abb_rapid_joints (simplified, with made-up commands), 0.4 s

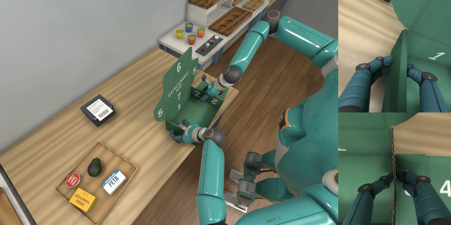R joints 101 55 -94 116 -125 69 5, 518 -116 852, 46 0 -89, -2 -100 -1, 0, tips 0 -7 144, 12 7 145, -12 7 147. L joints 69 61 -65 122 -156 66 4, 551 135 863, 72 -18 -67, -1 -97 25, 12, tips 0 16 144, 12 -11 145, -12 -16 145. Torso joints 442. Base. Camera 402 473 1564, 26 -49 -83, -89 -46 -1
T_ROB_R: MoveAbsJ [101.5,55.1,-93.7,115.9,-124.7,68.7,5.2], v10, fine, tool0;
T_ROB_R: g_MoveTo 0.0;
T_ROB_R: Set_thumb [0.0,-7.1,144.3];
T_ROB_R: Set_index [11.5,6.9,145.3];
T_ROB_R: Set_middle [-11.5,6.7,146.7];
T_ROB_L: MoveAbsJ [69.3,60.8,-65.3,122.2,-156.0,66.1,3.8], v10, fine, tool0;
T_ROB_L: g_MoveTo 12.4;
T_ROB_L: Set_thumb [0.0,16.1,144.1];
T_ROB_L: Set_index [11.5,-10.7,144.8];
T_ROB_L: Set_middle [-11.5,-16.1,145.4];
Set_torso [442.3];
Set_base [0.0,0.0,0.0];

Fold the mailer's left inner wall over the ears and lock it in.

T_ROB_R: MoveAbsJ [101.3,55.0,-93.8,115.4,-124.0,68.4,4.6], v10, fine, tool0;
T_ROB_R: Set_thumb [0.0,14.3,131.5];
T_ROB_R: Set_index [11.5,-7.0,139.4];
T_ROB_R: Set_middle [-11.5,-15.3,133.7];
T_ROB_L: MoveAbsJ [71.3,59.7,-66.9,120.8,-155.6,67.9,0.4], v20, fine, tool0;
T_ROB_L: g_MoveTo 0.4;
T_ROB_L: Set_thumb [0.0,17.0,144.1];
T_ROB_L: Set_index [11.5,-11.7,144.8];
T_ROB_L: Set_middle [-11.5,-16.0,146.4];
Set_base [0.1,0.1,0.0];
